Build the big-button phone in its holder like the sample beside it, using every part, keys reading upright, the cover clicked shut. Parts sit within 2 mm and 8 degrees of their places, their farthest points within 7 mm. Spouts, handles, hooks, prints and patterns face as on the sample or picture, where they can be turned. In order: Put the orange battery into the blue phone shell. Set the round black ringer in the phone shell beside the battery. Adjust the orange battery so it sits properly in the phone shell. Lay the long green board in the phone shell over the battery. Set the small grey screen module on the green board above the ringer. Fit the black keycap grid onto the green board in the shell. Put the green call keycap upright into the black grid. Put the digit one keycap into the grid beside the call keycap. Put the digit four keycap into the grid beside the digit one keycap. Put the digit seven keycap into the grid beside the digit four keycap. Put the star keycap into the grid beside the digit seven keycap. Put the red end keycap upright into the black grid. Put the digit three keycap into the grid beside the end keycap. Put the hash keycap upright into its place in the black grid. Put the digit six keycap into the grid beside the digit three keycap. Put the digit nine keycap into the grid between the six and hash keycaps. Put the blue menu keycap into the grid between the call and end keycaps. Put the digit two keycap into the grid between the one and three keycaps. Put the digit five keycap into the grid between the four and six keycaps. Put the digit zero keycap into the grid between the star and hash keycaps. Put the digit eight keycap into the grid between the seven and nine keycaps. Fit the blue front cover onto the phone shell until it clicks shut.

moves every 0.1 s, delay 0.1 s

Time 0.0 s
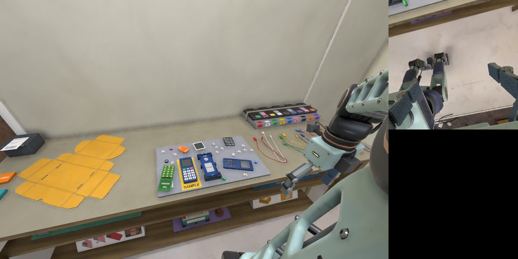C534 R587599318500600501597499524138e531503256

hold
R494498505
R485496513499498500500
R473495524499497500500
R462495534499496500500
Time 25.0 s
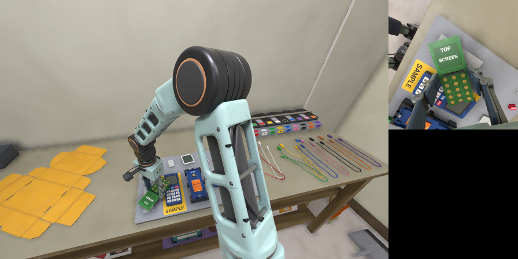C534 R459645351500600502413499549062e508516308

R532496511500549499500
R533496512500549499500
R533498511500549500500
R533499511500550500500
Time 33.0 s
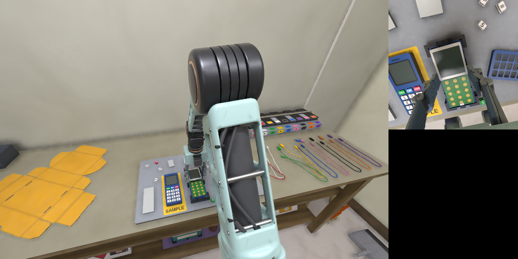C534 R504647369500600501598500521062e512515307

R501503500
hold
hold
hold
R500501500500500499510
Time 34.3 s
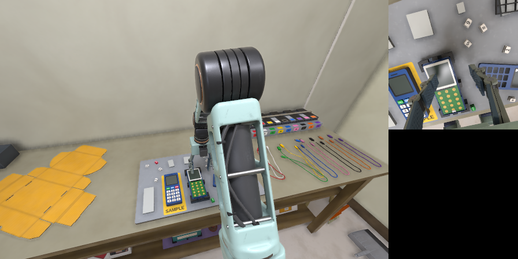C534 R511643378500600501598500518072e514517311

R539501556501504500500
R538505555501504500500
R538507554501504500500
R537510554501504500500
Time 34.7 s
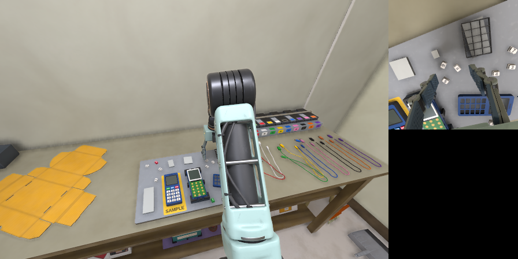C534 R530643404500600500599500511072e520528326

R534512549501504500500
R524511536501503500500
R515508523
R506503510
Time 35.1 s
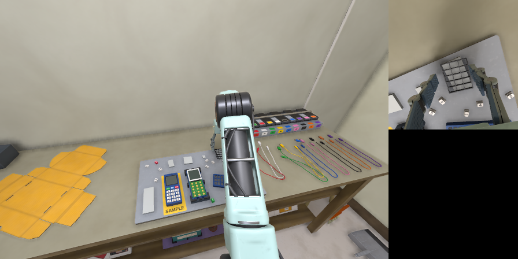C534 R543647422499600500600501507072e527545340

R502500503
hold
hold
hold
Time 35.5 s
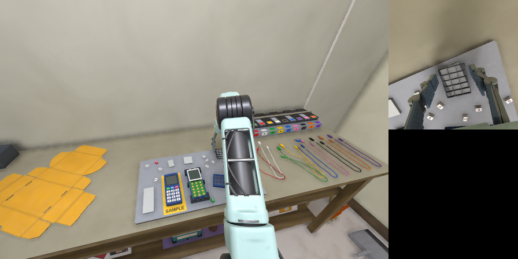C534 R544648423500600501600500507072e529548342

hold
R499504499
R499508499
R500509500
R500507500
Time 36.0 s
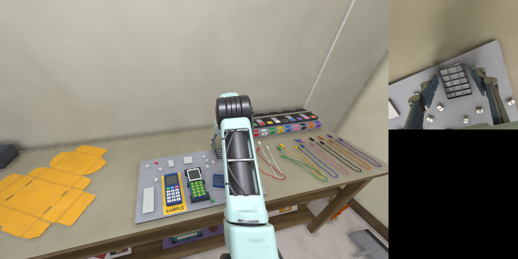C534 R544650423500600501600500507072e528548342

hold
R500501500500501500484
hold
hold
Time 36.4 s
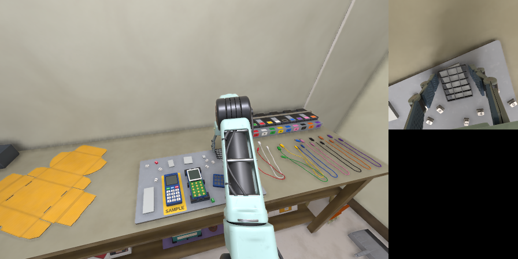C534 R544651423500600501600500506071e528549343

hold
R500498500
R498491497
R495483492500499500500
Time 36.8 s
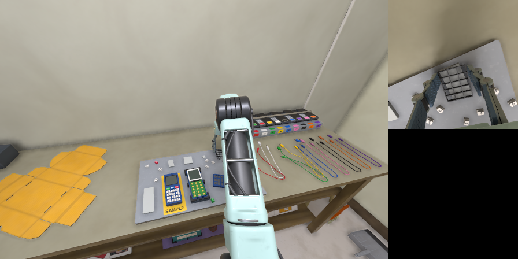C534 R544651423500600501600500506062e528549343

R487482478500498499500
R478485463500497500500
R470488451500496500500
R468490446499496500500
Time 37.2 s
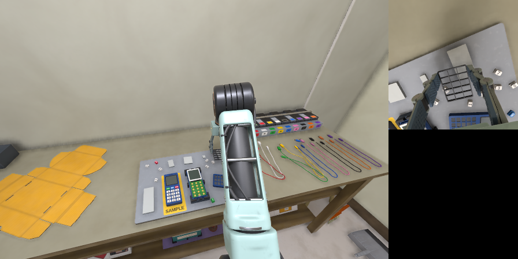C534 R536644411500600502600500509062e525537335

R468494445498497500500
R467497445498496500500
R467500445499496500500
R467503444499496500500
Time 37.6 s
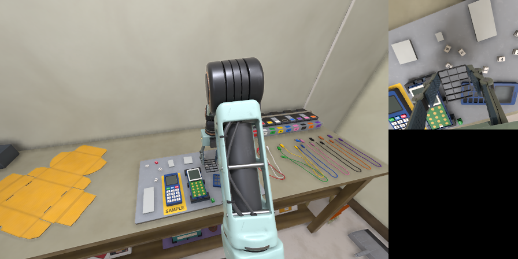C534 R521642388500600502599500515062e518521319

R468505447499496500500
R471508451499496500500
R479508464
R487507478499499501500
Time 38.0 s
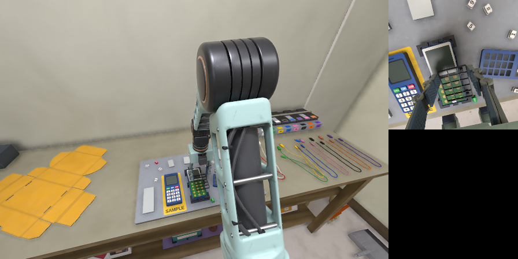C534 R509644368500600502598499520062e515513305

R494504491
R498501498
R500500500499500500500
hold
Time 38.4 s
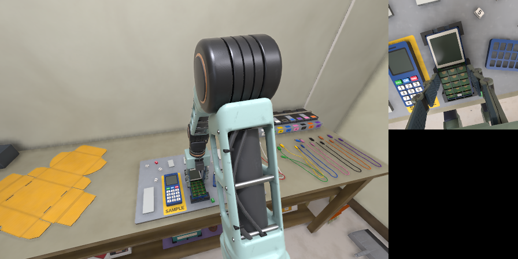C534 R505646362500600502598500521062e514512303

hold
R500501500
R500503500
R500504500
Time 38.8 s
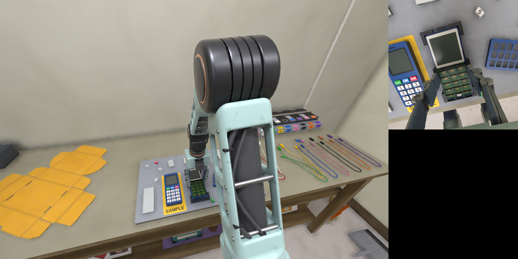C534 R505646362500600501598500521062e514512303

R500504500
R500503499
R500502499
hold
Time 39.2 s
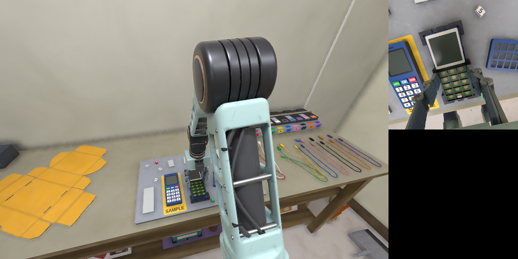C534 R505648362500600501598500521062e513513304

R500501500
hold
hold
R500500500500500500510
R500499500500500500505
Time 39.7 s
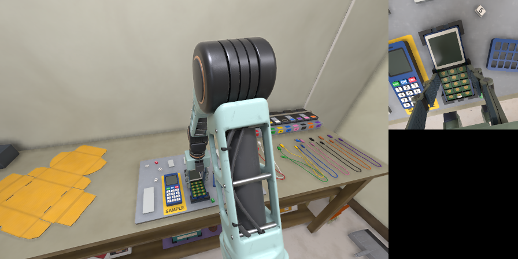C534 R505648362500600501598500521062e513513304

R500493500
R500486500500502500500
R504486496500510500500
R510490492500521500479
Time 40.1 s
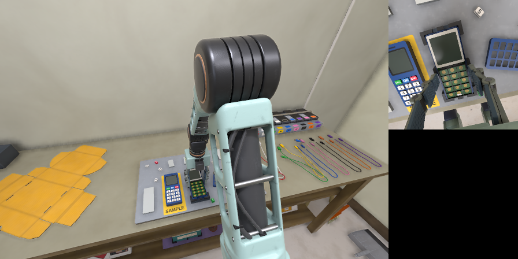C534 R505645362500600501598500520068e514512302

R517494486500534500500
R522496483500544500463
R525500480500550500500
R526504479500552500500
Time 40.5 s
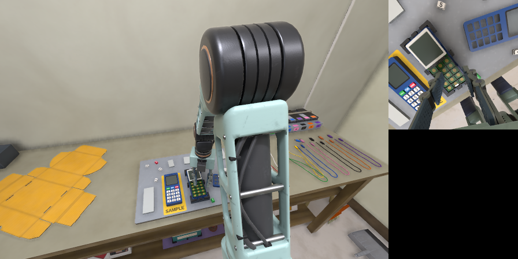C534 R512642357499600501596501473037e515509296

R525509480500551499500
R522511482500547499500
R516511487500534500500
R510508492500521500500
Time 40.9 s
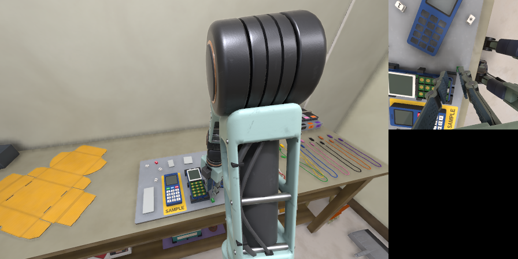C534 R522645348500600501552501415025e516508292

R506505496499510499500
hold
R500500500500500500500
hold
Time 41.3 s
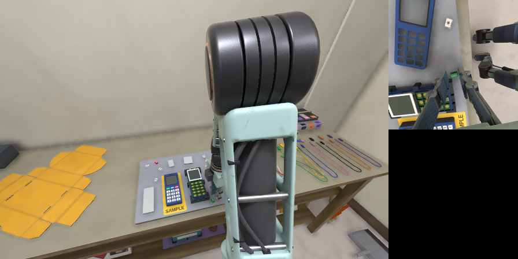C534 R525648345500600501534501406025e516508293

hold
R499506500
R499512500
R500513499
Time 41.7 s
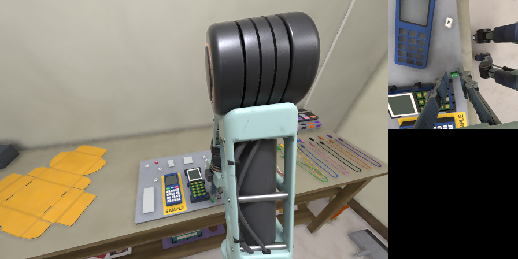C534 R525649346500600501534501406025e516508294

R500509500
R500505500
R500502500500500500487
hold
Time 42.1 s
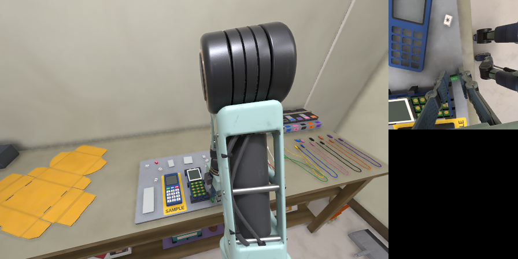C534 R525653346500600501534501406025e515510298

hold
hold
R500497500
R500483500
